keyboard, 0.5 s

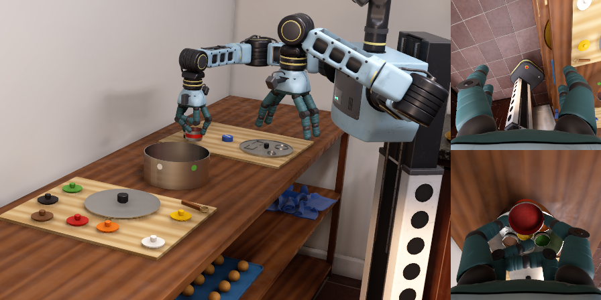R -68 618 2108, 1 100 0, 88 -1 -47, 48, tips 19 -31 132, 19 33 131, -19 -19 83, -19 6 118. L 169 429 1544, 1 100 0, -78 0 63, 112, tips 19 66 131, 19 -66 131, -19 -66 131, -19 66 131. Base. Camera 1536, 2 30 95, 100 -6 0

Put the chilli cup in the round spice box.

R> a8 f2 s16 q1 x15
